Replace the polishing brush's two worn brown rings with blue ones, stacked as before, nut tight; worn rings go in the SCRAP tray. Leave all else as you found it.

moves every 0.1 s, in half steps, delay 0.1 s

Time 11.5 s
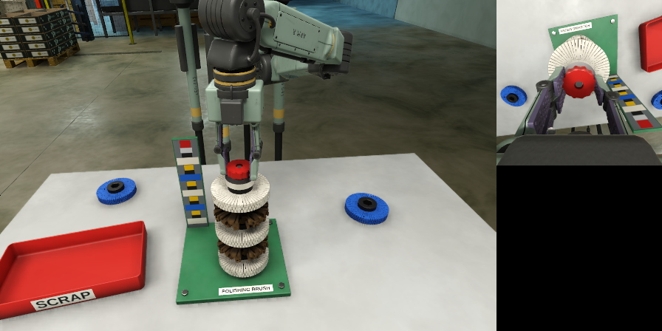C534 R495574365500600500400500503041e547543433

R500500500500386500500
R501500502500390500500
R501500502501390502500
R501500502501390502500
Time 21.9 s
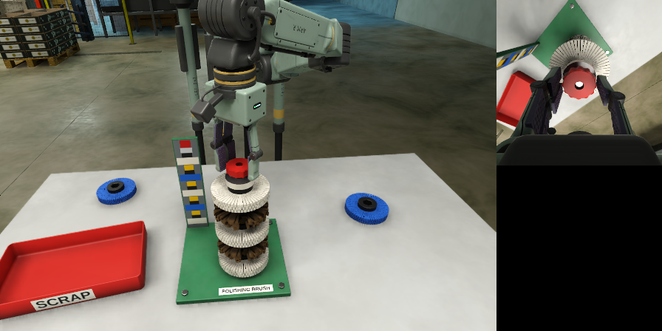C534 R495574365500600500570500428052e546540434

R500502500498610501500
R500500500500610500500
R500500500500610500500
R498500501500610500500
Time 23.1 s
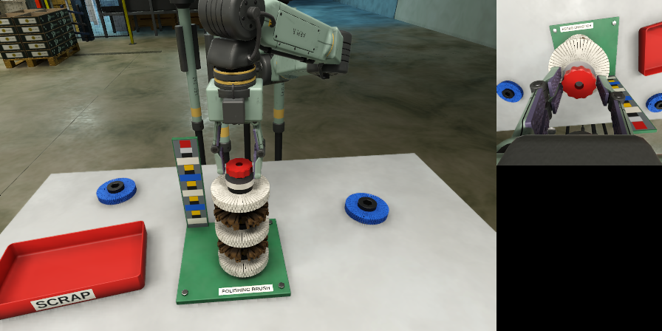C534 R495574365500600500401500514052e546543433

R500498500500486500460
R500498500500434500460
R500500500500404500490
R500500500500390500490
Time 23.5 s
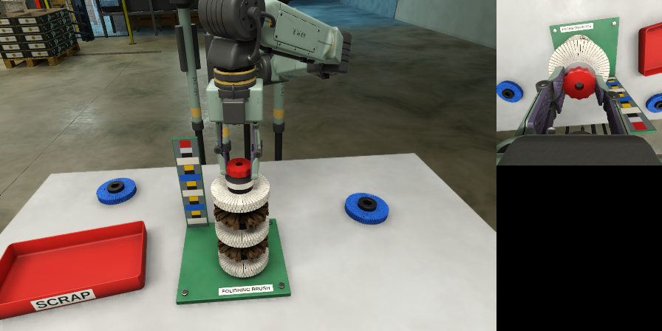C534 R495574365500600500400500495042e546543433

R500500500500388500490
R498500501500386500500
R498500501500390500500
R498500501500388500500
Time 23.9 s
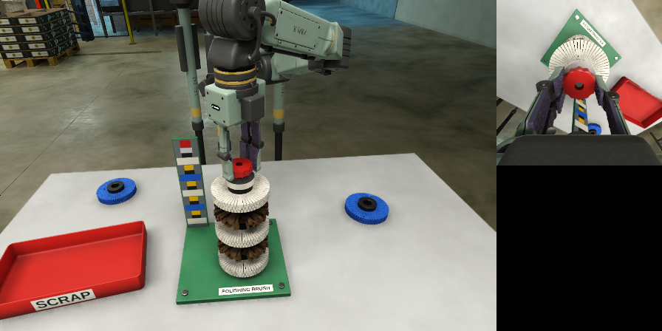C534 R495574365500600500437500422041e547541433

R498500501500390500500
R498500501500388500500
R498500501500392500500
R498500501500390500500
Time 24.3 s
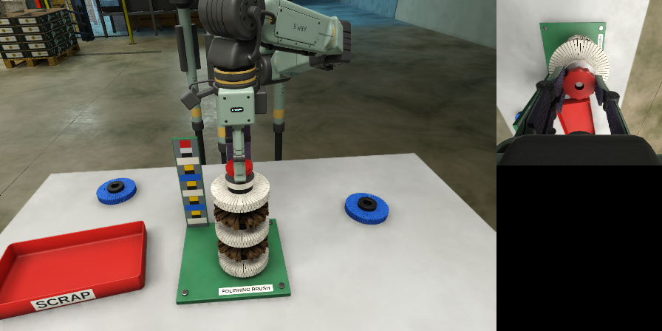C534 R495574365500600500515500401041e547539434

R500500500500388500500
R500500500500390500500
R499500498500390500500
R499500498500388500500
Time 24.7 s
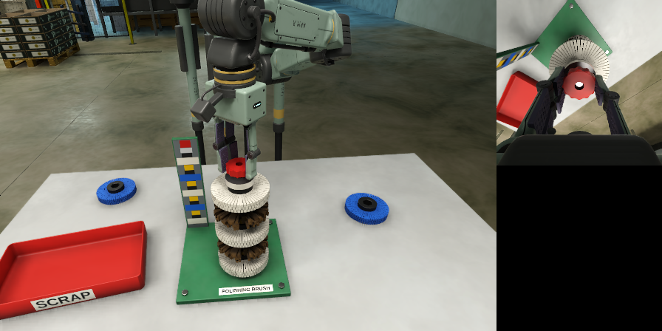C534 R495574365500600500583500444041e547536436

R499500498500386500500
R500500500500388500500
R500500500500388500500
R500500500500390500500
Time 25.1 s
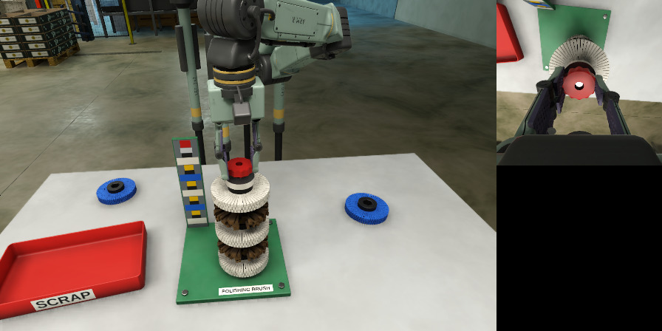C534 R495574365500600500597500525041e546533437

R500500500500392500500
R500500500500388500500e500500500
R500500500500388500500
R500500500500388500500e501498502
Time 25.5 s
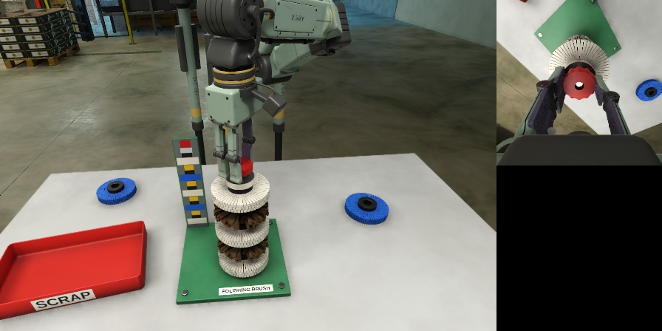C534 R495574365500600500547500588041e545531438

R500500500498390501500e506506500
R500500500500388500500
R500500500500396500500
R500500500498436501500
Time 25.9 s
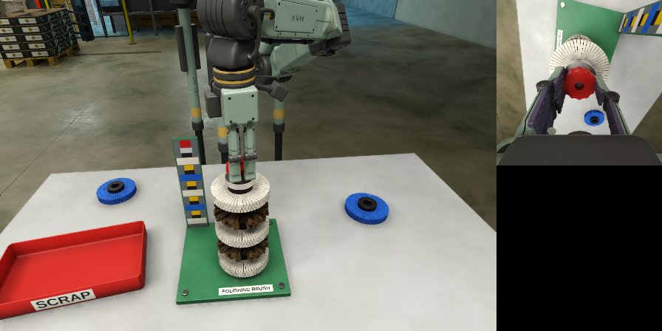C534 R495573365500600500466500594041e545531437

R500500500500478500500
hold
hold
R500500500500518500511
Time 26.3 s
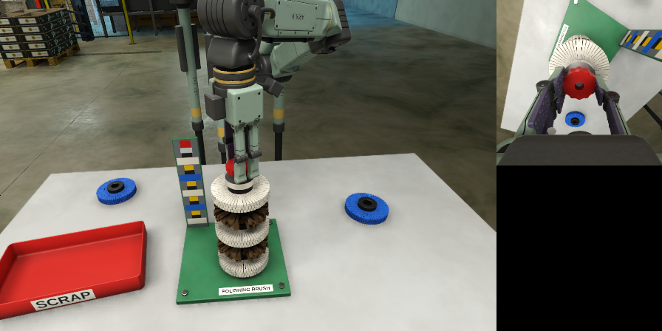C534 R495573365500600500449500586041e545530438

R500500500500540500500
R500500500500570500500
R500500500498596501500
R500500500498610501500
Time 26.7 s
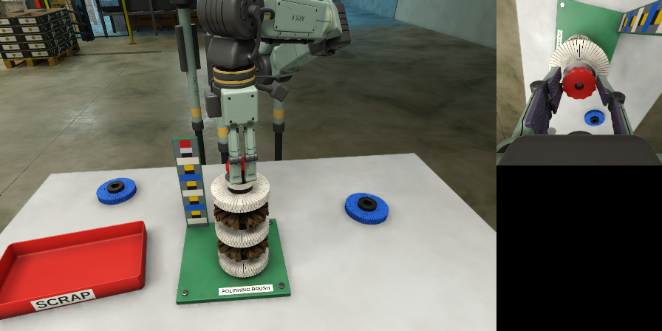C534 R495573365500600500486500599052e545531437

R502500499500610500500
R500500500499612498500
R498500501499610498500
R500502500500612500500
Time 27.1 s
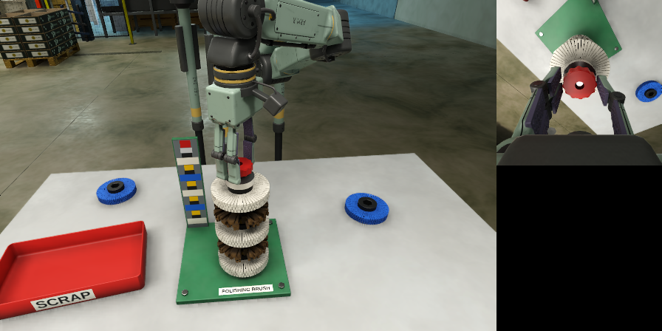C534 R495573365500600500564500577052e546534436

R500500500500610500500
R500500500500612500500
R498500501500612500500
R500500500500610500500
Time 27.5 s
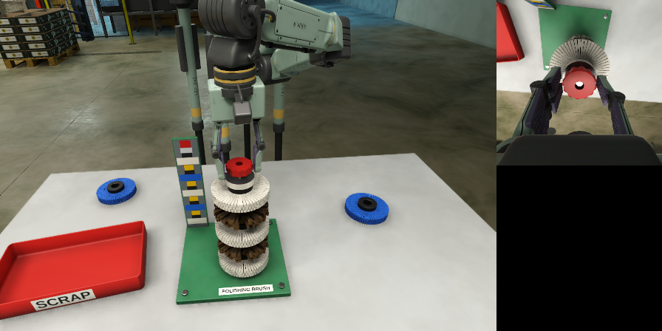C534 R495573365500600500600500504052e547537435

R500500500500610500500
R500502500499612498500
R500500500499610498500
R500500500500608500500
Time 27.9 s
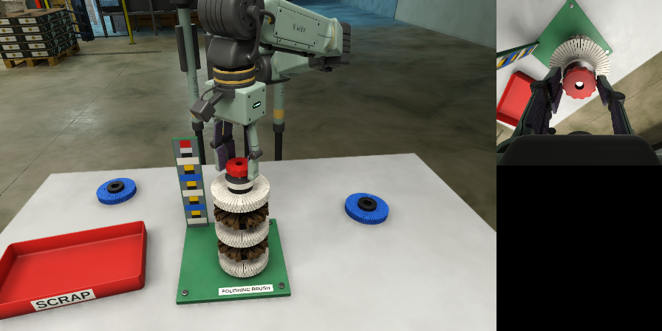C534 R495574365500600500570500429052e547539434

R502500499500612500500
R500500500500610500500
R500500500500610500500
R500500500500610500500
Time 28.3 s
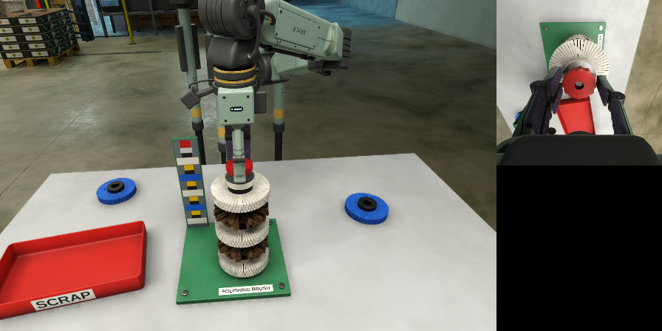C534 R495573365500600500495500400052e547541433

R500500500500612500500
R500500500500612500500
R500500500500610500500
R500500500499612498500e498494501
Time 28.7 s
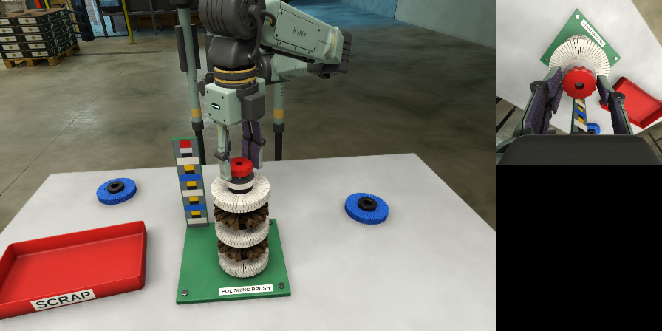C534 R495573365500600500422500437052e547543433

R500500500499612498500
R500500500500610500500
R500502500500600500460
R500500500500548500460
